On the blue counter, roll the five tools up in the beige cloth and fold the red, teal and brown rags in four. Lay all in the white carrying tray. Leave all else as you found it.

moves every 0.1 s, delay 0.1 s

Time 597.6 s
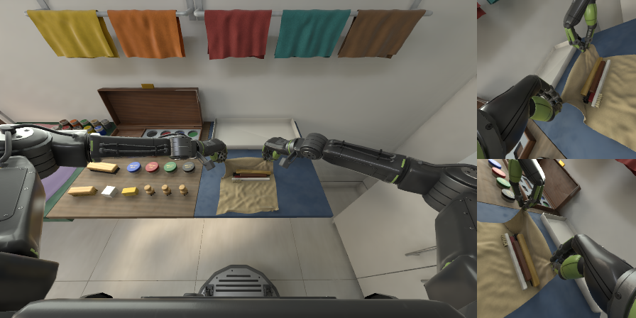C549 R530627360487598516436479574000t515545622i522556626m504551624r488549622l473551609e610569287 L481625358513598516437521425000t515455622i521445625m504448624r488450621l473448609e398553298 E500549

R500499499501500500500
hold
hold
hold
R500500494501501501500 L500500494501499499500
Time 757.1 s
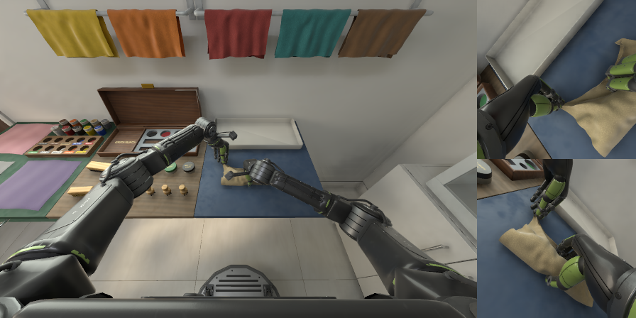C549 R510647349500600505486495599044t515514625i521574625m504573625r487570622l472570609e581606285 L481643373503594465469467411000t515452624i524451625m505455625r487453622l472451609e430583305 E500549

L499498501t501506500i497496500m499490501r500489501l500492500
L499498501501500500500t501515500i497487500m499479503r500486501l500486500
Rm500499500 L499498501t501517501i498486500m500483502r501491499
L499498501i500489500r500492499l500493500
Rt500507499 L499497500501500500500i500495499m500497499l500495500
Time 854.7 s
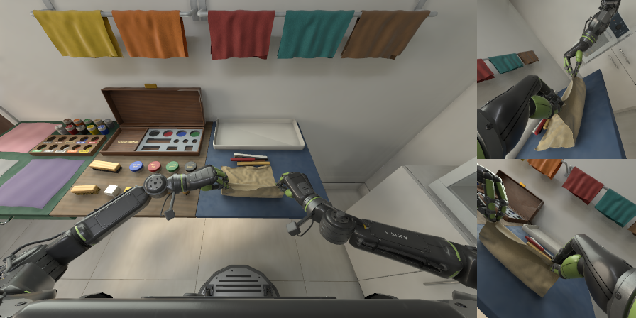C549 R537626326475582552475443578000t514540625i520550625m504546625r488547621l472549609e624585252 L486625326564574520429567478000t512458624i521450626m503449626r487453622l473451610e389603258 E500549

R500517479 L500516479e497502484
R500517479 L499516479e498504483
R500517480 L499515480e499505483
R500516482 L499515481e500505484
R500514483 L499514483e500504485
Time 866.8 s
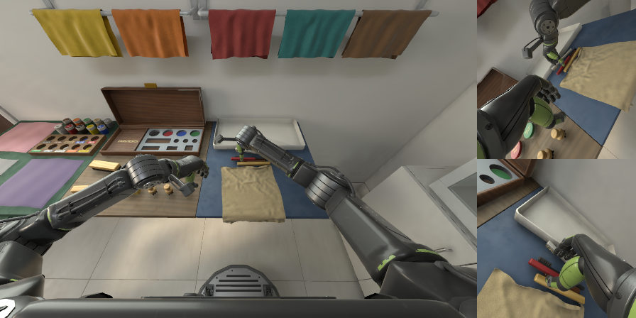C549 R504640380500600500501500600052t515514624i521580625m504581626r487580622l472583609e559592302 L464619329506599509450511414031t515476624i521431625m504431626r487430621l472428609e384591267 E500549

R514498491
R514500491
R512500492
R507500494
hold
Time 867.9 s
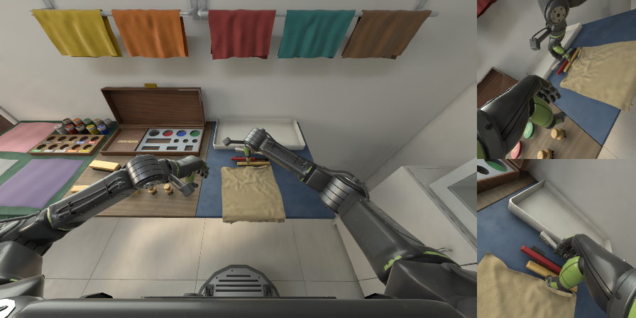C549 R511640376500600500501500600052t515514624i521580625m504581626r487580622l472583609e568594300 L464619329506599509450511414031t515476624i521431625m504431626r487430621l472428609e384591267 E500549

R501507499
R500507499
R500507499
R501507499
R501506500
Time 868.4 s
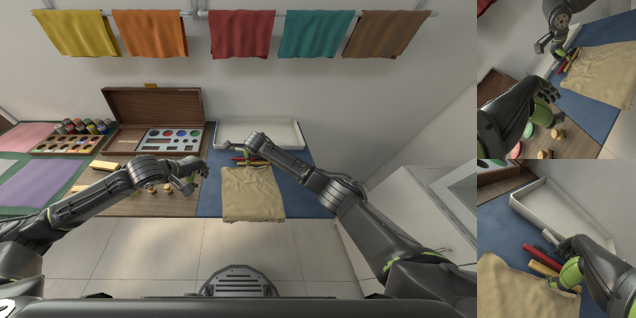C549 R511645376500600500501500600052t515514624i521580625m504581626r487580622l472583609e567595299 L464619329506599509450511414031t515476624i521431625m504431626r487430621l472428609e384591267 E500549

R501504500
R501502499
hold
hold
R501499499t500505500i500495500m500494499r500495500l500495500
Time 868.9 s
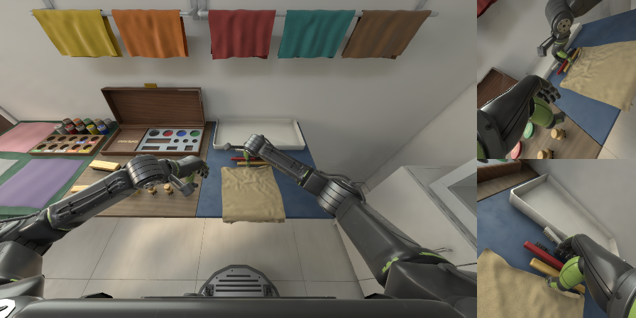C549 R511647376500600500501500600052t515514624i521580625m504581626r487580622l472583609e566596298 L464619329506599509450511414031t515476624i521431625m504431626r487430621l472428609e384591267 E500549

hold
Rt500505500i500495500m500495500r500495500l500496500
Rt500504500i500495500m500495500r500495500l500495500
Ri500495500r500495500l500495500
Rt500499500i500499500m500495500r500495500l500495500
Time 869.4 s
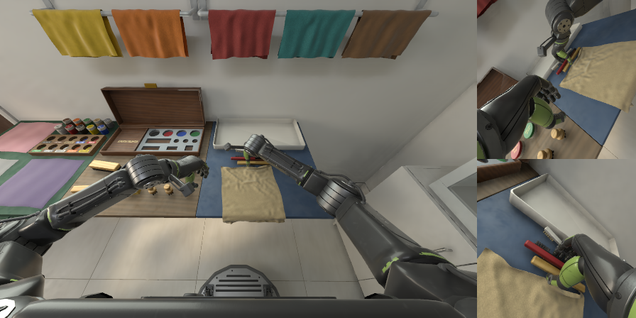C549 R511647376500600500501500600040t515518624i521573626m504573625r487573622l472575609e566596298 L464619329506599509450511414031t515476624i521431625m504431626r487430621l472428609e384591267 E500549

Rt500503500i500498500m500499500r500495500l500495500
Rt501509499i500496499m500498499r500498499
Rt501515498i500493499m500497499r500497499l500497500
Rt501517497i500492498
Rm500496499r501498500
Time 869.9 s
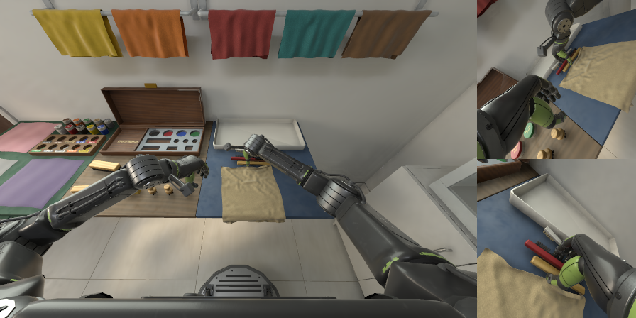C549 R511647376500600500501500600038t515519624i521572625m504572625r487570622l472569609e566596298 L464619329506599509450511414031t515476624i521431625m504431626r487430621l472428609e384591267 E500549

Rl500499500
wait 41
R501499498
hold
hold
hold
hold
R501499498
hold
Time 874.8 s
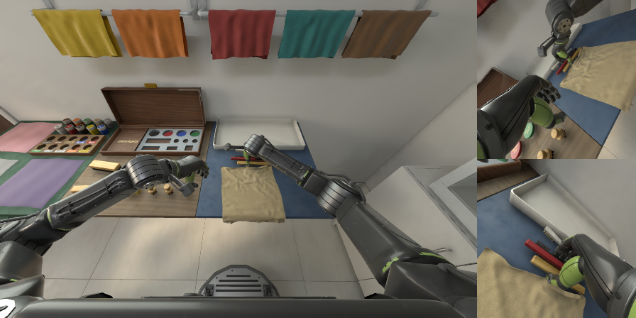C549 R511647376500600500501500600037t516519624i521572625m504572625r488571622l472568609e567596298 L464619329506599509450511414031t515476624i521431625m504431626r487430621l472428609e384591267 E500549

hold
R501498499
R501496499
R500494499
R500493499
R500492499r500497499
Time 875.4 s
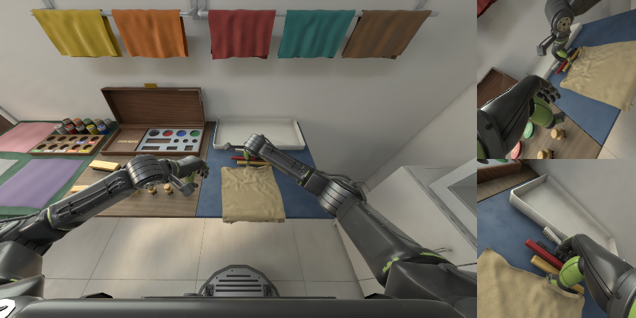C549 R511646376500600500501500600037t516519624i521572625m504572625r488571622l472568609e567596298 L464619329506599509450511414031t515476624i521431625m504431626r487430621l472428609e384591267 E500549

R501492499
R501494499
R501495499
hold
hold
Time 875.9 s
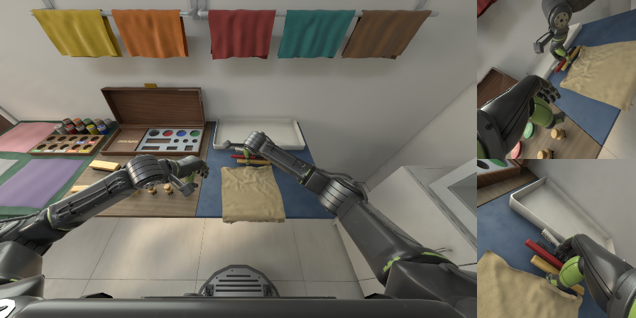C549 R511643376500600500501500600037t516519624i521572625m504571625r487570622l472568609e567595299 L464619329506599509450511414031t515476624i521431625m504431626r487430621l472428609e384591267 E500549

hold
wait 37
R501495497 L499499500
R501491496500499500500 L496499501
R501489496 L494499502
R501488495 L492499503
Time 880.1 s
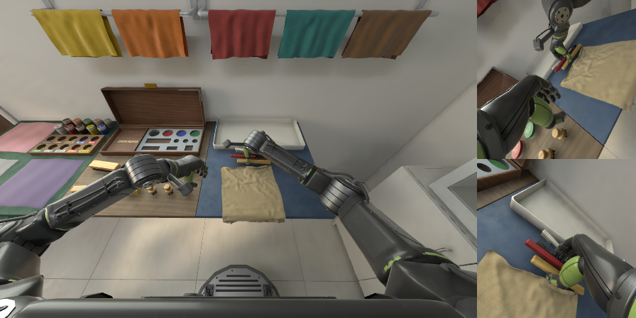C549 R511641375500600500500500600037t516519624i521572625m504571625r487570622l472568609e568595299 L463619330506599509450511414031t515476624i521431625m504431626r487430621l472428609e384590266 E500549

R500490494500499500500e505495502 L492499504
R501492493 L491498504
R501495491500499500500 L491498504
R500498488 L491499504
R500499484500499500500 L493499503
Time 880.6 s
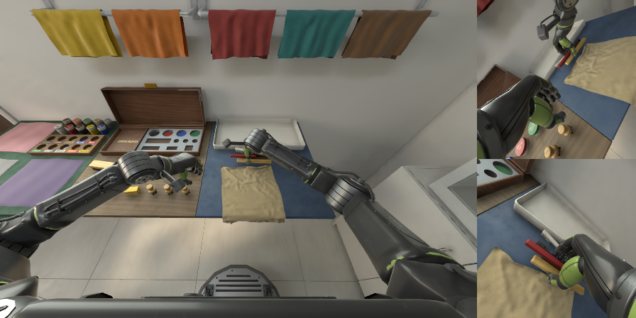C549 R510638371500600500499500600037t516519624i521572625m504571625r487570622l472568609e571594299 L458619333506599509450511414031t515476624i521431625m504431626r487430621l472428609e381587264 E500549

R500499481 L493499503
R500499477500499500500 L494499503
R501499475500499500500 L496499501
R500499473500498500500
R500499472
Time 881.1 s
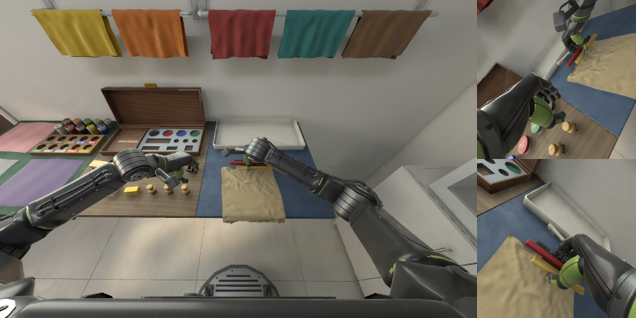C549 R510638360500600500497500600037t516519624i521572625m504571625r487570622l472568609e576597295 L454619334506599509450511414031t515476624i521431625m504431626r487430621l472428609e379586263 E500549

R500499470500499500500
R500499469500499500500e509504492
R500499469e509503493
R500499470499499500500
R500499471
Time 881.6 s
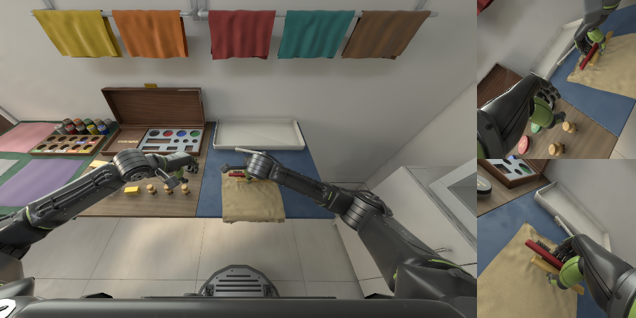C549 R510638344500600500495500600037t516519624i521572625m504571625r487570622l472568609e581601290 L454619334506599509450511414031t515476624i521431625m504431626r487430621l472428609e379585263 E500549

R500499473500499500500
R500499475500499500500
R500499477
R500499480
R500500483
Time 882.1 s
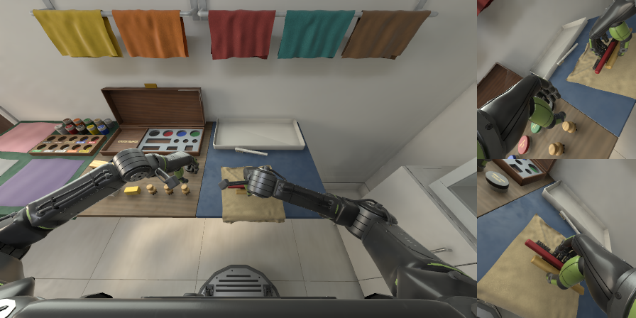C549 R509638330500600500493500600037t516519624i521572625m504571625r487570622l472568609e584604286 L454619334506599509450511414031t515476624i521431625m504431626r487430621l472428609e379586263 E500549

R501501486
R501503488
R501507489
R501509490
R500509492
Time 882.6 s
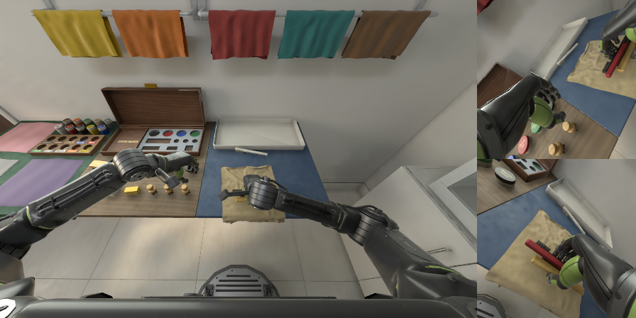C549 R509640324500600500493500600037t516519624i521572625m504571625r487570622l472568609e585607283 L454619334506599509450511414031t515476624i521431625m504431626r487430621l472428609e379586263 E500549

R500508495
R501506498e502499500
R501505499
R501504499
R501504499
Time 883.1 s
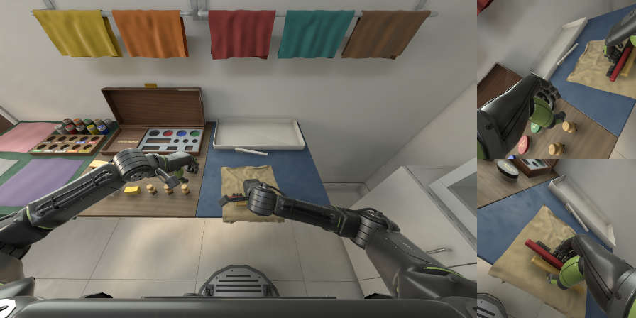C549 R509645322500600500493500600037t516519624i521572625m504571625r487570622l472568609e585608281 L454619334506599509450511414031t515476624i521431625m504431626r487430621l472428609e379586263 E500549

R501503499
R501502499
hold
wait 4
Rr500498500
hold
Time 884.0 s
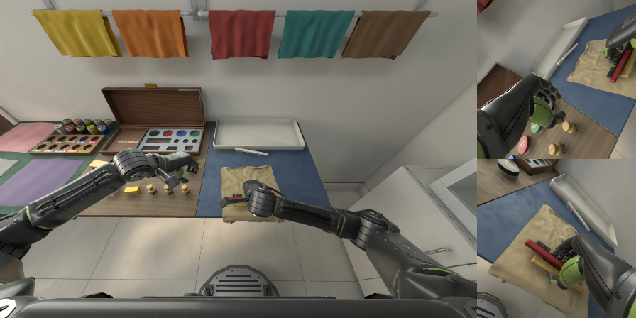C549 R509646322500600500493500600037t516519624i521572625m504571625r487570622l472568609e585608281 L454619334506599509450511414031t515476624i521431625m504431626r487430621l472428609e379586263 E500549

hold
Rr500497499
hold
hold
hold
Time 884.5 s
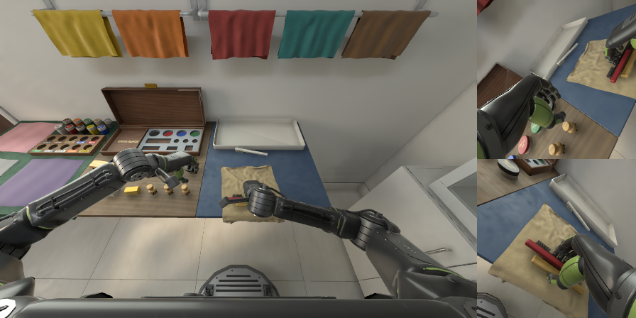C549 R509646322500600500493500600037t516519624i521572625m504571625r487570622l472568609e585608281 L454619334506599509450511414031t515476624i521431625m504431626r487430621l472428609e379586263 E500549

Rt500516497
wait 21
L503501498501503500500t500495500i500504500m500505500r500505500l500505500
Rt499516497 L505504496502505499500
L506506494502507498500i500504500m500506500r500505500l500505500
L506506493503509497500t500496500i500504500m500506500r500505500l500505500
Rt500516497r501498499 L507507492503510496500t500496500i500504500m500506500r500505500l500505500
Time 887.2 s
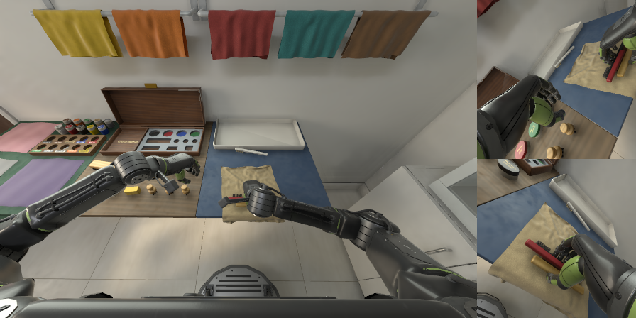C549 R509646322500600500493500600037t515519624i521572625m504571625r487570622l472568609e585608280 L456621333508599511444514418022t515472624i521435625m504436626r487435622l472433609e379586262 E500549

L508509491503511496500t500496500i500504500m500506499r500505500l500505500
L508509491504511496500t500496500i500504500m500506499r500505500l500505500
Rr500498500 L509509492504512496500t500496500i500504500m500505500r500505500l500505500
L510510491503512496500t500496500i500505500m500504500r500505500l500505500
L510510491503512496500t500496500i500505500m500504500r500505500l500505500
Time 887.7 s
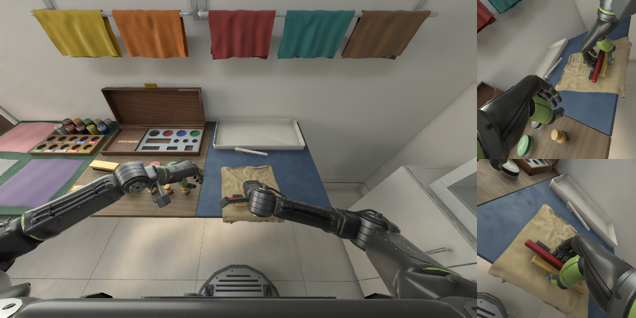C549 R509646322500600500493500600037t515519624i521572625m504571625r488571621l472568609e585608281 L460626330518597515430523432008t515466624i521441625m504445625r487443622l472441609e377585258 E500549

L510511491504512495500t500496500i500505500r500505500l500505500
L510511492504511496500t500496500i500505500m500502500l500503500
Rr500497499 L511510492503510496500t500495500i500504500
L511509493503510497500t500499500i500501500
L511509494503508497500t500492497i500505498m500502499
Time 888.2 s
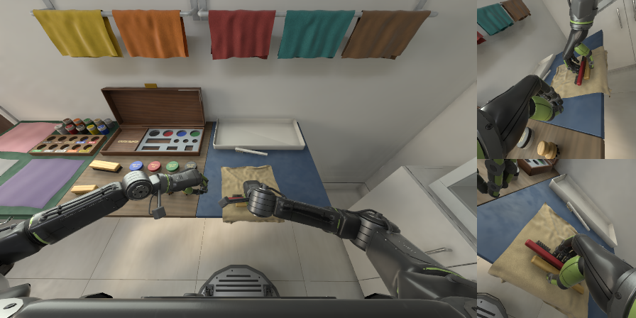C549 R509646322500600500493500600037t515519624i521572625m504571625r488571622l472568609e585608281 L466632326529594516420533450000t515460625i521448626m504449625r487449622l472447609e377586257 E500549

Rt501516497r500498500 L512509495502507498500t501485494i499509496m500504498
L511508496501505499500t502480492i499511496m501505498
L511507497501503499500t501490496i499507497m500503499
Rr501497499 L512507498t501499500i500503499m500500501
L512506499i500503499m499500500
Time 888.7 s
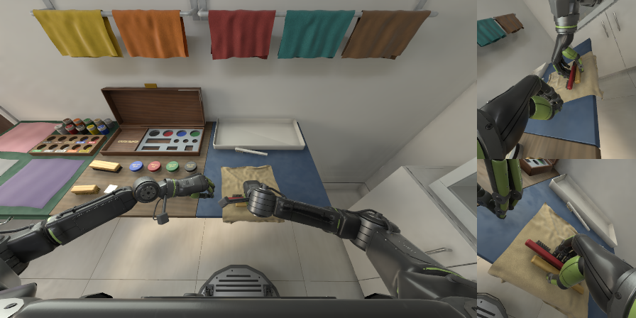C549 R509646322500600500493500600037t516519624i521572625m504571625r487571622l472568609e585608281 L472637324534593516416537461000t515456623i521448626m504451625r487449622l472447609e380590259 E500549

L512506499i500502499m500500499e506506506
Rr500498500 L513506499t500498499
L513505499
L512505499m501501500
L511504499
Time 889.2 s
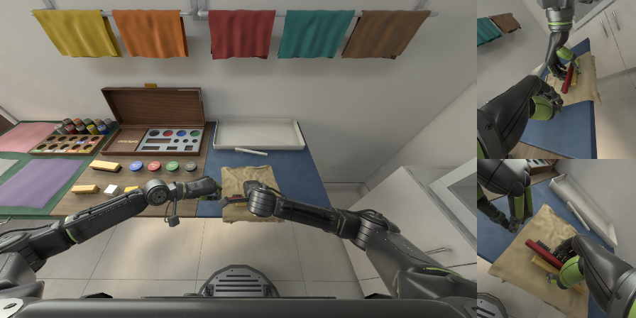C549 R509646322500600500493500600037t516519624i521572625m504571625r488571622l472568609e585608281 L478641324534593516416537461000t515458624i522448625m504450624r487449622l472447609e383594262 E500549

Rr500497499 L510502499m500501500
L510500498
L509499499t501497499i499503499
Ri500491499r500498500 L509498499
L508498499
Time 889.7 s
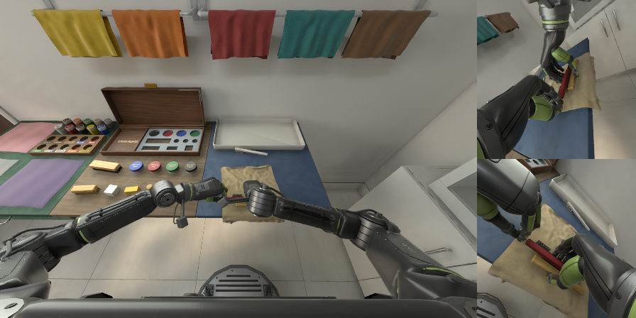C549 R509646322500600500493500600037t516519624i521572625m504571625r488570622l472568609e585608281 L484643324534593516416537461000t515458624i522448625m504451625r487449622l472447609e387598263 E500549

L508499499
Rr500497499 L508499499
L506499499
L505499499
L504499499
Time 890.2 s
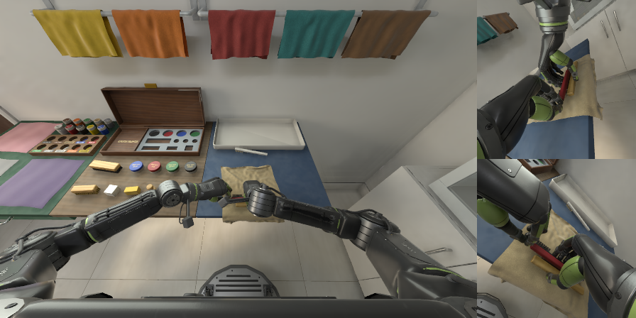C549 R509646322500600500493500600037t516519624i521572626m504571625r487570622l472568609e585608281 L487643324534593516416537461000t515458624i521448625m504451625r487449622l472447609e389600264 E500549

Rt500516497i499491498 Lt500497499
L499498500
L495498500
L489497499
Rr501498500 L485496498
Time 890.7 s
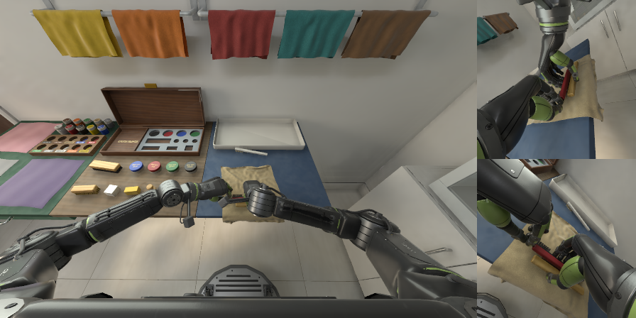C549 R509646322500600500493500600037t516519624i520572626m504571625r487570622l472568609e585608281 L487642324534593516416537461000t515458624i521448625m504451625r487449622l472447609e389600264 E500549

L484496499
L485496499t501498499
L486494499500499500500t500503500i500498500m500495500r500495500l499496501
Rr500497499 L486493499500497500500t500511501i500488501m500487501r500489500l499491501
Ri500491498 L486491498500494501500t500516501i500485501m500482501r500486500l500484500
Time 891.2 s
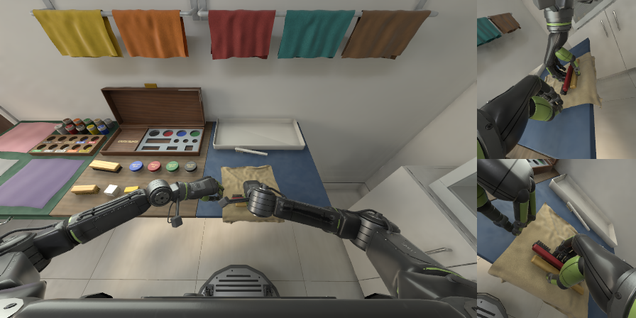C549 R509646322500600500493500600037t516519624i520572626m504571625r488570622l472568609e585608281 L479640324534593516416538461000t515459623i521448625m504450625r487448622l472446609e384594261 E500549

L486489498499492501500t500514501i500486500m500487500r501490500
Rt499516497 L486488497499490501500m500492500r500491500l501492499
Rr500498500 L486487497499488501500l500496500
L486486497499487502500
Rt500516497 L487486498499487502500
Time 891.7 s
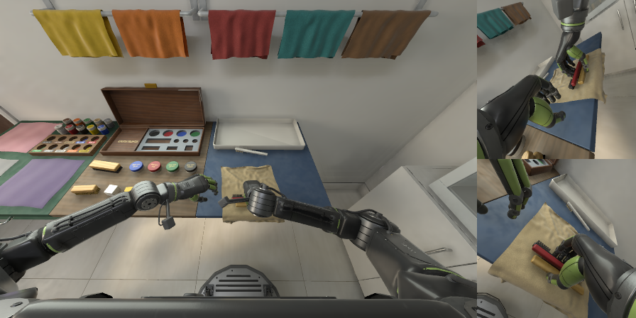C549 R509646322500600500493500600037t515519624i521572626m504571625r488570622l472568609e585608281 L471635323530593520423536447029t515475625i521431626m504431625r487431622l472430609e379591255 E500549

Rr500497499 L488486498499486501500
L488486498499486501500
L489487498499488502500
L491489498499489502500
L494491498499491501500
